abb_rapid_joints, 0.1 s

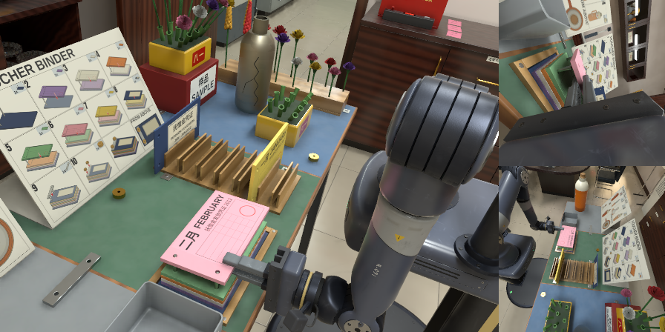R joints -83 76 102 -98 87 -91, 323 328 73, 100 2 -4, 4 0 100, 7. Torso joints 509. Base. Camera 158 784 621, 26 -77 -58, -91 -40 11
MoveAbsJ [-82.9,76.2,102.5,-98.3,87.3,-91.4], vmax, fine, tool0;
g_MoveTo 7.3;
Set_torso [509.3];
Set_base [0.0,0.0,0.0];

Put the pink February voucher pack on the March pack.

MoveAbsJ [-83.0,76.7,101.9,-98.2,87.4,-91.6], vmax, fine, tool0;
g_MoveTo 0.0;
